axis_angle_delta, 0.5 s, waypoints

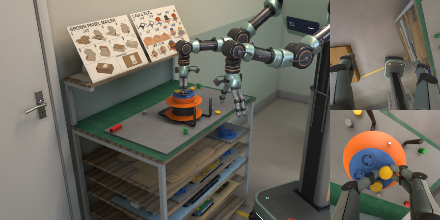R 654 -238 174, 1 2 -100, 50 87 2, 23, tips 0 -20 145, 12 19 146, -12 20 146. L 657 237 269, 0 0 -100, 0 -100 0, 126, tips 0 75 145, 12 -74 147, -12 -74 147. Base. Camera 1386 1413 853, -32 -86 -40, -93 37 -4

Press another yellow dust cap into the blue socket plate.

right position: -0.1 0.0 -0.4; rotation: -0.84 0.54 -0.07 0.1; gripper: 2.9; thumb: 0.0 -0.4 0.0; index: 0.0 0.4 0.0; middle: 0.0 0.4 0.0
base: 0.0 0.0 0.0
